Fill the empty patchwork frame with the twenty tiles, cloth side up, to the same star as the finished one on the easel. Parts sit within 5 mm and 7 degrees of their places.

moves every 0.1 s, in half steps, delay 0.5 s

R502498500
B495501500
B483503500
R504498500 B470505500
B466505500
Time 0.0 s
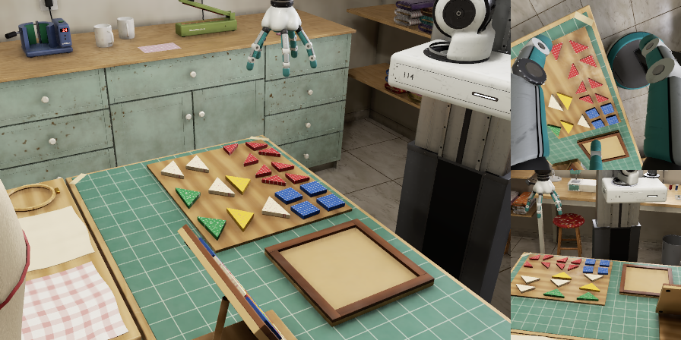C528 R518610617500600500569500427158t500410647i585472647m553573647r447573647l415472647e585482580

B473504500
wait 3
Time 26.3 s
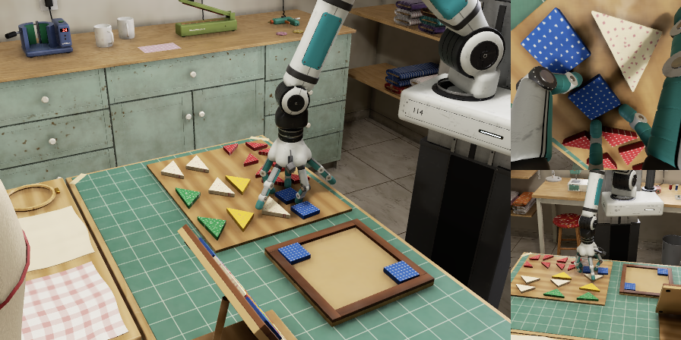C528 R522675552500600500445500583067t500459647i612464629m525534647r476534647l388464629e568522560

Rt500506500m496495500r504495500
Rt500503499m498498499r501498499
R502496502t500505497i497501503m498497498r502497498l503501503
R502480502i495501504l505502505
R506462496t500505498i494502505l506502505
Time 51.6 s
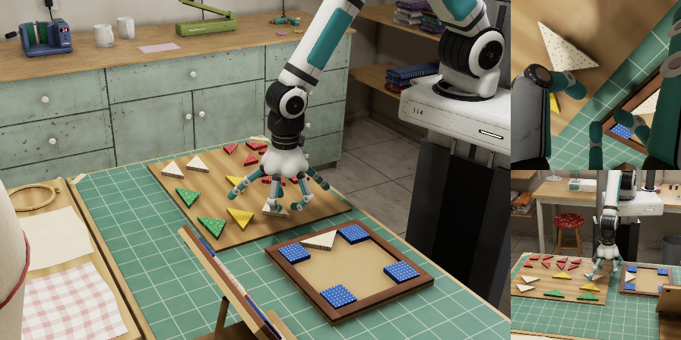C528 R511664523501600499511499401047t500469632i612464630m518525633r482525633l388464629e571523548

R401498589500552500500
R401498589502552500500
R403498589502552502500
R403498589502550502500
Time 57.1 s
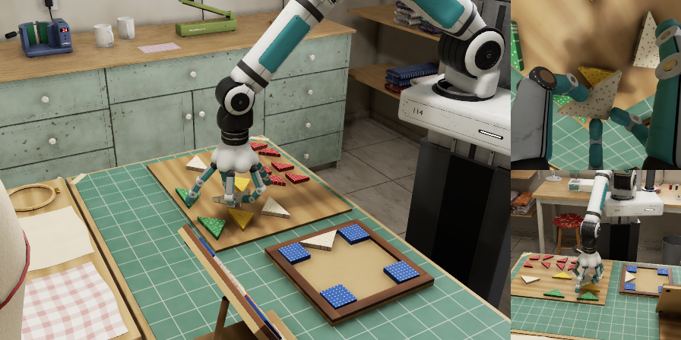C528 R494664519500600501559501419037t500473633i600468639m516522633r485521633l400468639e564531544

R579510399500412500500
R569522411498418498500
R550526438498438498500
R530524466498460500500
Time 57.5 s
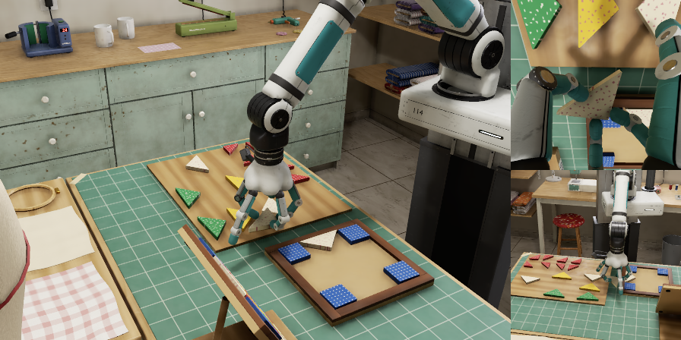C528 R512664495500600500597500474037t500473633i600468639m516522633r485521633l400468639e573528533

R512514488498480500500
hold
R500498502
hold
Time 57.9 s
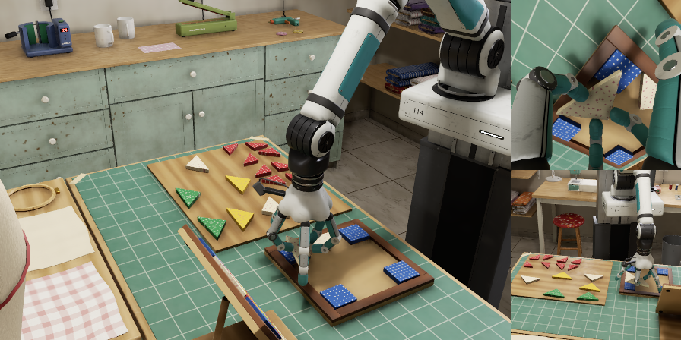C528 R528667474500600501593500536037t500473633i600468639m516522633r485521633l400468639e579531522

hold
R500506502t500502499i501500500m499499500l499499500
R500516502i502499499l498499499
R500520502i503499498l497499498
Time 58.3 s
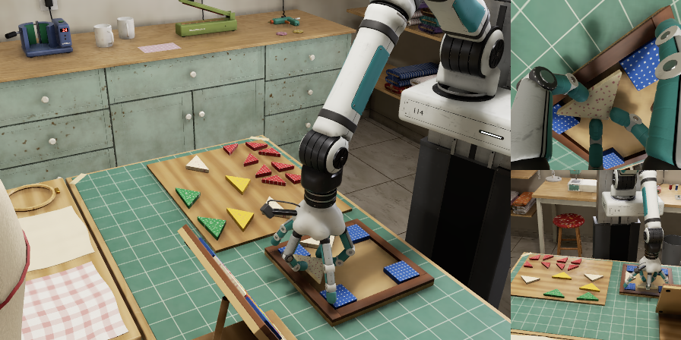C528 R531670471500600500588500548037t500473633i600468639m516522633r485521633l400468639e579532521

R500516504t500501499i504499497m499499499r501499499l496499497
R500510504i504499497
R498504502i504499497l496499497
R498502502i503499498
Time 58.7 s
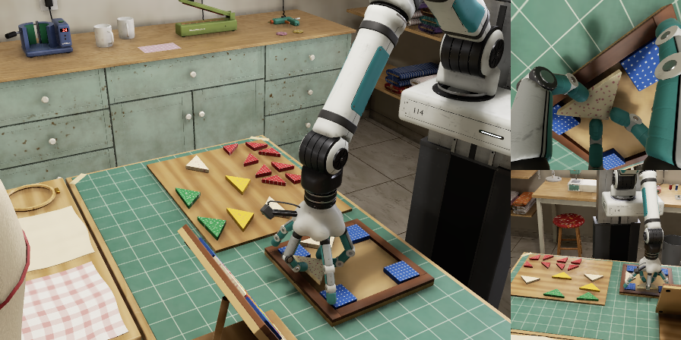C528 R531672471500600500588500547037t500473633i601467638m516522634r485521633l399467638e578533520

R498504502l497499498
Ri502499499l498499498
hold
hold
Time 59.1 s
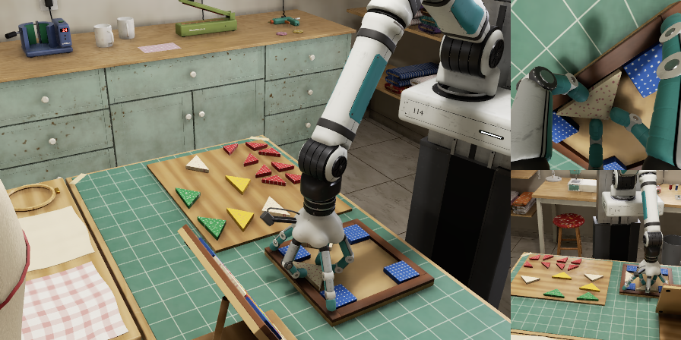C528 R530675471500600500588500547037t500472632i605466635m516522633r485521633l395466636e577535519

R500496502r500500499
Rt500501500m499500500r500499500
R500494502t500499500m500501500r500501500l500500501
R500492502m501501500r499501500
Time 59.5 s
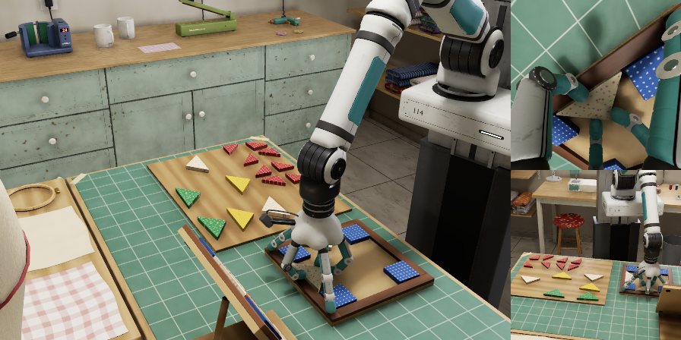C528 R530676471500600500588500547037t500473632i609465633m516522633r485521633l392465634e577536519

R500478502t500498500
R498464510t500496500i501500499m503504500r497504500l499500499
R480450536500512500500t500497500i503499497l497499497
R461448568500528500500m502502499l496499496
